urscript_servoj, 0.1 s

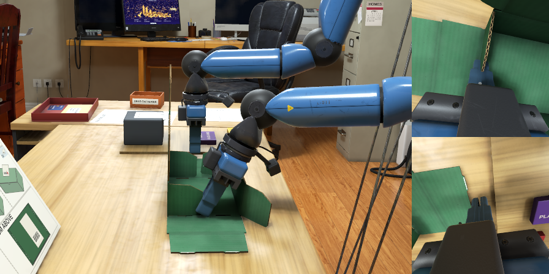R joints 9 10 77 0 -87 -10, 490 -278 27, 0 0 -100, 2 -100 0, 3. L joints -18 -4 88 -11 -58 23, 484 117 20, 46 1 -89, 2 -100 0, 2. Torso joints 791. Base. Camera 542 1072 421, -6 -96 -26, -100 5 2
servoj([0.1486, 0.1787, 1.3367, -0.0018, -1.5175, -0.1660]) # right
rq_move(248) # right
servoj([-0.3227, -0.0764, 1.5361, -0.1837, -1.0201, 0.4054]) # left
rq_move(250) # left
set_torso([0.791])
set_base([0.000, 0.000, 0.0000])

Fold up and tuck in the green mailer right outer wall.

servoj([0.1463, 0.1865, 1.3241, -0.0020, -1.5141, -0.1635]) # right
rq_move(238) # right
servoj([-0.3162, -0.0615, 1.5034, -0.1684, -1.0244, 0.3942]) # left
rq_move(255) # left
set_base([0.000, 0.000, -0.0001])
